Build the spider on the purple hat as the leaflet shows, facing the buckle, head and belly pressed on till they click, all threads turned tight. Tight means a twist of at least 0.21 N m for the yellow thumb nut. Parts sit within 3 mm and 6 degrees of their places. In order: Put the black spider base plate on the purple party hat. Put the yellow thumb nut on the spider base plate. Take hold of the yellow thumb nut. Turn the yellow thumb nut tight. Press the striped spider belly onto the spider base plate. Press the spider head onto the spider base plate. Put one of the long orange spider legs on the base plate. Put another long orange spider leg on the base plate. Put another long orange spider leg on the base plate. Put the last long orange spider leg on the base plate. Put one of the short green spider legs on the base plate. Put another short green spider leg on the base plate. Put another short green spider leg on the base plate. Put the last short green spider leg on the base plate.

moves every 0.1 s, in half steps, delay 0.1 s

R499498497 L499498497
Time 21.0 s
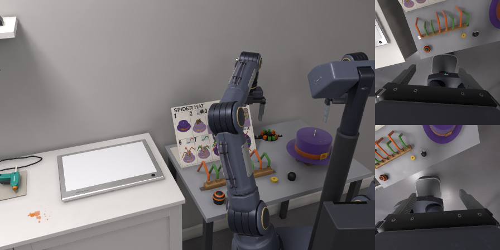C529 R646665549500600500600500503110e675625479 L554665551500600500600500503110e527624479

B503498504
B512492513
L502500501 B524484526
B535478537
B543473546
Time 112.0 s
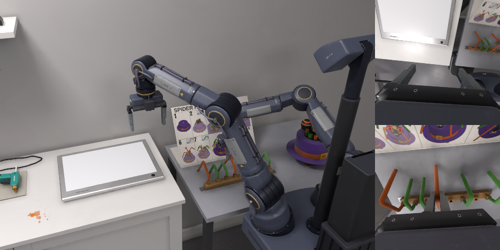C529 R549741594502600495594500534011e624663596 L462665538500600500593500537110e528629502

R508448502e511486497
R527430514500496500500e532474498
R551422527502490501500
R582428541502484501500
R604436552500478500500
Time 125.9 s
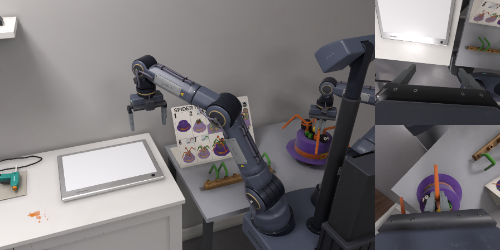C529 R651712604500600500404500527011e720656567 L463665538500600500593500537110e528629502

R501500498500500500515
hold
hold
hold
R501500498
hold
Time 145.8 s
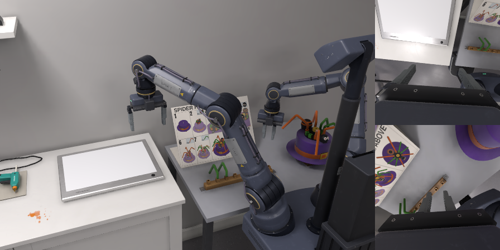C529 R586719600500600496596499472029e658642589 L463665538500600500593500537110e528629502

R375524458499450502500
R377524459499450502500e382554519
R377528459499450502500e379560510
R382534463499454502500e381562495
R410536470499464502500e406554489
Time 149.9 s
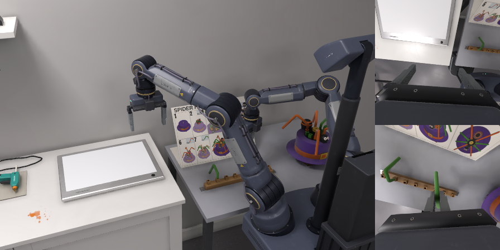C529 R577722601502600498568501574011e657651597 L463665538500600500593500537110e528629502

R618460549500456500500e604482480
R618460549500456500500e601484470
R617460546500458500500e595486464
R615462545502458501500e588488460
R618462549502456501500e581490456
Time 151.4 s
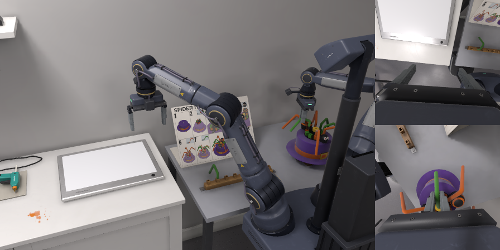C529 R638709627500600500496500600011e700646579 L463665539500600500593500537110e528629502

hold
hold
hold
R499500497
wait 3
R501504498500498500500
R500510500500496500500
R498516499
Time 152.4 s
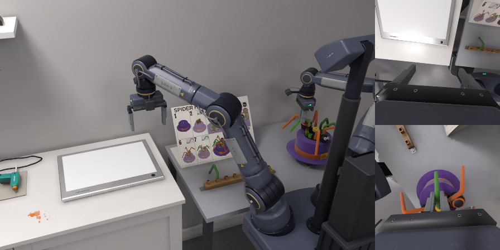C529 R638710627500600499495501600011e700647579 L463665538500600500593500537110e528629502

R499520497
R501526498502500501500e506514509
R503530499
R501520498
hold
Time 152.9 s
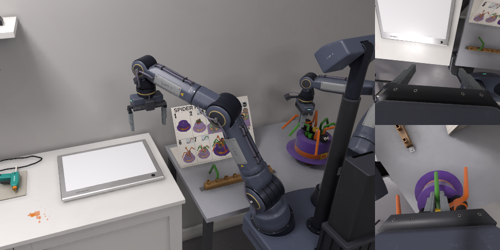C529 R638716627500600500494500600011e701649581 L463665539500600500593500537110e528629502

hold
R501498498500500500515
hold
hold
hold
hold
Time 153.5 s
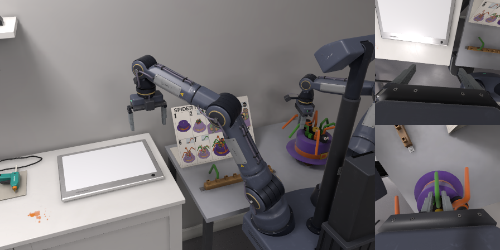C529 R638716627500600500494500600026e701649581 L463665539500600500593500537110e528629502

hold
R501496498
R501482498
R498468496
R477466488500508500500
R450476478500518500503
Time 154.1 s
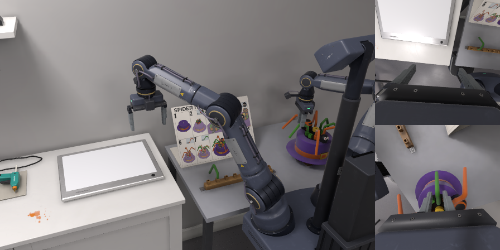C529 R636711626500600500496500600026e699647580 L463665538500600500593500537110e528629502

R416492465501530498500e451496531
R388506452499538497500e432502545
R378514446498542499500e418504548
R375518444500544500500e406506545
R380520447501542498500e399510541
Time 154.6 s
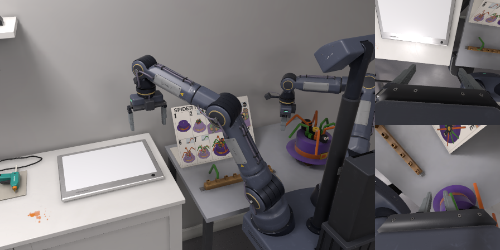C529 R607713614502600499530500595029e680647591 L463665539500600500593500537110e528629502

R375522447498542499500e391514536
R375522447498542499500e385516526
R375524444500544500500e382518516
R375524444500544500500e378522507
R377522448499544502500e380524496
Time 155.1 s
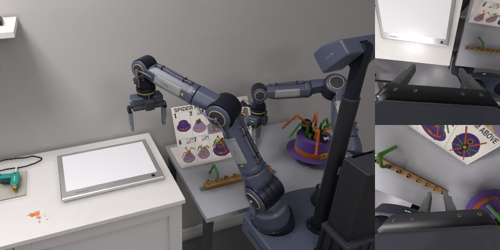C529 R572720600503600498565500576029e648652597 L462665538500600500593500537110e528629502

R377524448499544502500e379528486
R377526448499542502500e379534475
R377528448499542502500e380540466
R382532451499540502500e385544457
R405538460499534502500e406544461
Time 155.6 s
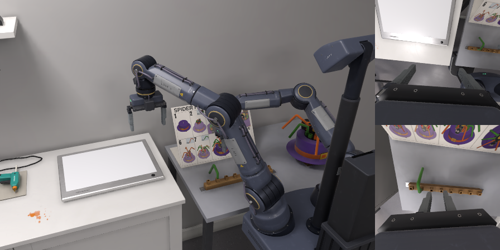C529 R539727586503600495589500545029e616661589 L462665538500600500593500537110e528629502

R435540472499524502500e432540472
R470532488499512502500
R492522498
R502512501
hold
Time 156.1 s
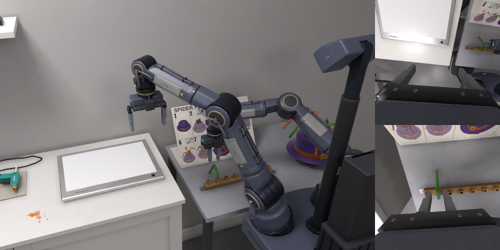C529 R530735582502600494594500535029e607667586 L463665538500600500593500537110e528629502

hold
hold
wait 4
R506520499
R506542499
R504550498
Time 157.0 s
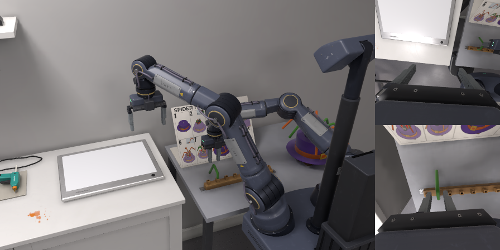C529 R530738582502600494594500535029e607669587 L462665538500600500593500537110e528629502

R502538497502500501471
R502522497
hold
R503500499
hold
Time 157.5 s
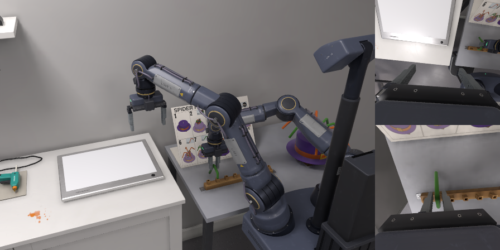C529 R530746582502600495594500535012e606671587 L462665538500600500593500537110e528629502

hold
hold
hold
R503474499
R506452501
R522444506500490500500e522478506
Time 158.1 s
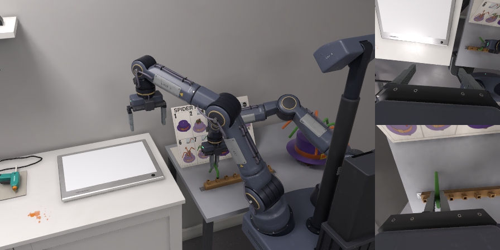C529 R530741582501600495594500535011e607668587 L462665538500600500593500537110e528629502

R546450512500478500500e541474521
R577454524500464500500e570464531
R602454530500452500500e593458536
R617454532500446500500e607458536
R621458532502444501500e613464530
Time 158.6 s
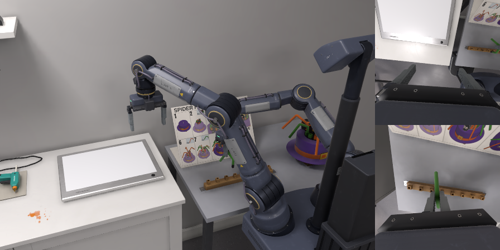C529 R551728589502600496576501565011e628658595 L463665538500600500593500537110e528629502

R622462535503442499500e616470522
R623462536501440498500e616472513
R623462536500440500500e617474504
R620464534500442500500e618480495
R620464534500444500500e615484484
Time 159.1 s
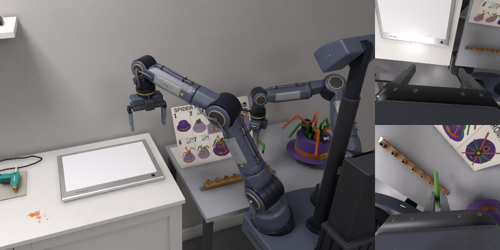C529 R584718598502600499530500595011e660650597 L463665538500600500593500537110e528629502

R620464534500442500500e616486473
R620464534500442500500e614488464
R620464534500442500500e607490456
R623466533499442502500e604494449
R621468532499442502500e595500446
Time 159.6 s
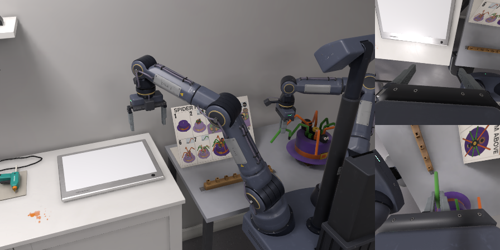C529 R616709607501600500477500597011e691647586 L463665538500600500593500537110e528629502

R622472535500442500500e586508448
R609480532500448500500e573516458
R586494525498460499500
R559508515498472499500
R528516508500486500500
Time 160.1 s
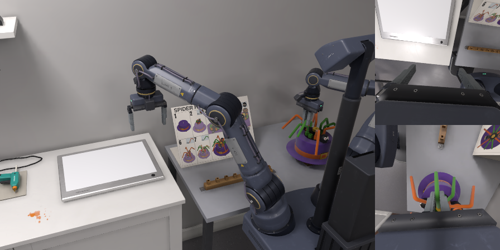C529 R641706615500600500439500579011e709651575 L463665538500600500593500537110e528629502

R509518501
R501512498
R501504498500500500500
hold
hold
hold
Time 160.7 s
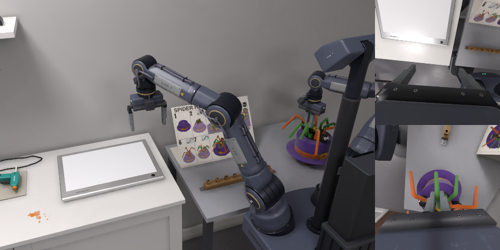C529 R642708615500600500437500578011e710652575 L463665539500600500593500537110e528629502

hold
hold
R499500497
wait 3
R500504500
R498510499500498500500
R498516499
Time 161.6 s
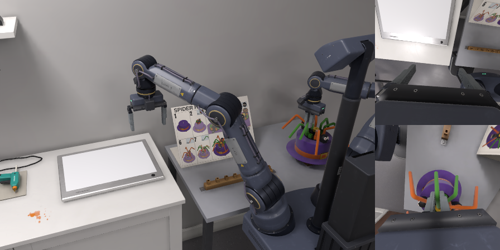C529 R642710615500600500437500578011e710652576 L463665538500600500593500537110e528629502

R501522498
R501528498
R501530498
R501518498
R501506498501500503500
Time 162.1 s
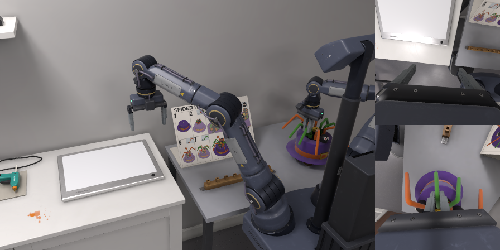C529 R642716615501600500437501577011e710654578 L463665539500600500593500537110e528629502

hold
hold
R501500498500500500515
hold
hold
hold
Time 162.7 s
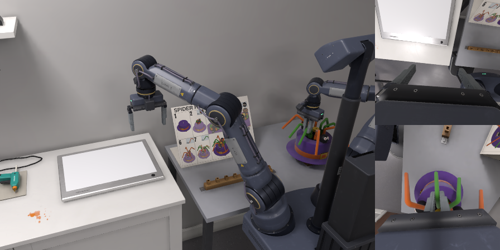C529 R642716615500600500437500578011e711654577 L463665538500600500593500537110e528629502

hold
R501498498
R501492498
R501464498e496494495
R501432498e493484489
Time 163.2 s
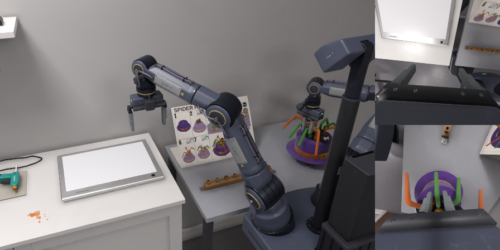C529 R642713615500600500437500578026e710653577 L463665539500600500593500537110e528629502

R509398496e489470477
R519378495500500500540e485458463
R536374492500500500540e481444439
R547380489500500500540e472432419
R541404490500500500540e466436422
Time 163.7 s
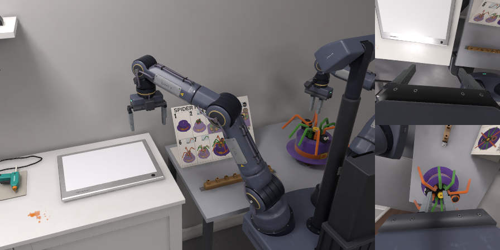C529 R649683614499600500437499578030e706641563 L463665539500600500593500537110e528629502

R529434492498500499540e465452443
R517466496e477474469
R508490498501500498500
hold
hold
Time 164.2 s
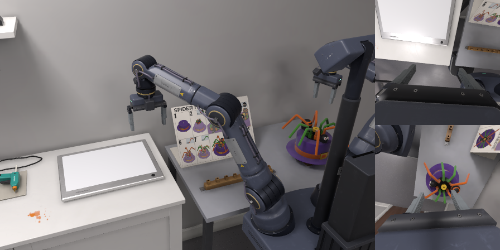C529 R652674613500600500437500577070e701634555 L463665539500600500593500537110e528629502

hold
hold
R501498498
hold
hold
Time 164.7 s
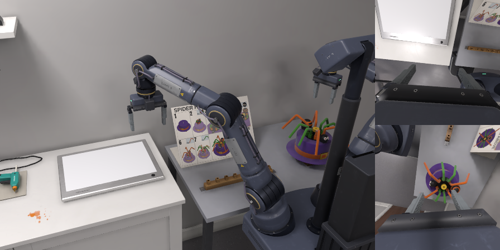C529 R652674613500600500437500578070e701634555 L463665539500600500593500537110e528629502

hold
hold
hold
hold
hold
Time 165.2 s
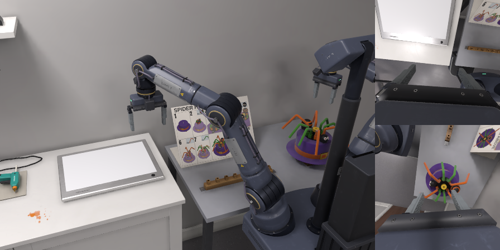C529 R652674613500600500437500578070e701634555 L463665538500600500593500537110e528629502

done
